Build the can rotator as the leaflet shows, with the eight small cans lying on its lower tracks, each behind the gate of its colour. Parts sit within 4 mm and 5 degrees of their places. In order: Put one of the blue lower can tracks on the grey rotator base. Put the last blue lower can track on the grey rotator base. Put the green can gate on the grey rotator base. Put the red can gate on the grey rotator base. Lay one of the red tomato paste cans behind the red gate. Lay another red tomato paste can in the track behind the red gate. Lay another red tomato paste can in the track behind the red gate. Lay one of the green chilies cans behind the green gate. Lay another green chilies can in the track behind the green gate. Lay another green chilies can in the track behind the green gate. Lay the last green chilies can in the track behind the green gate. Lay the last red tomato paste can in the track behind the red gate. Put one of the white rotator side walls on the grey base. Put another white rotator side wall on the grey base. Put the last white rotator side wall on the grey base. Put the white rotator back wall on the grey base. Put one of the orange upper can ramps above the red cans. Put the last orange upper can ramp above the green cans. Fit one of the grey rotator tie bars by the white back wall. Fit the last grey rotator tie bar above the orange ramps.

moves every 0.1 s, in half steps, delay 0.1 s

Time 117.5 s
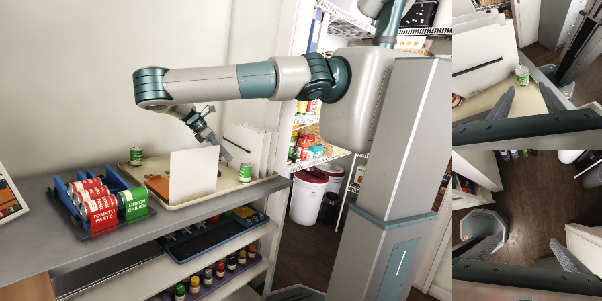C517 R710584555500600500592500538128e768468516 L515586509573568512522493403066e455514420

L608510535517504480500
L583512526512502488500
L556512516
L529508508
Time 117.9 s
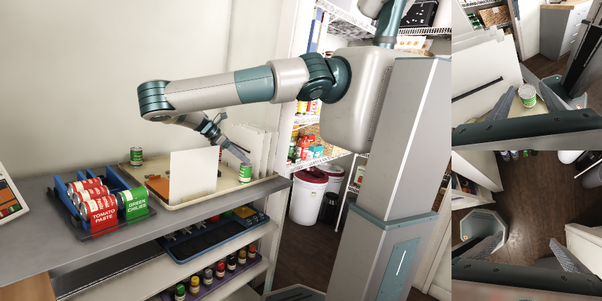C517 R710584555500600500592500538128e768468516 L533589515580558516520499402066e456523426

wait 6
L500500498
hold
hold
L503510496
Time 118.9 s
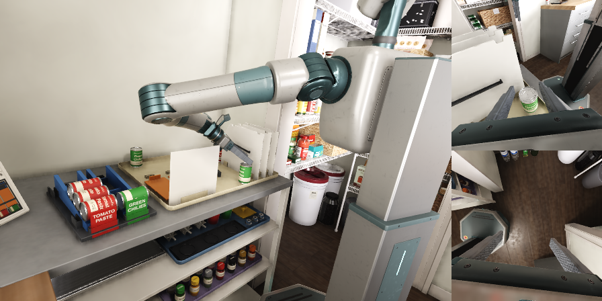C517 R710584555500600500592500538128e768468516 L535590516580558516520500402066e456525428

L506522497
L506536497
L506546499
L504550499
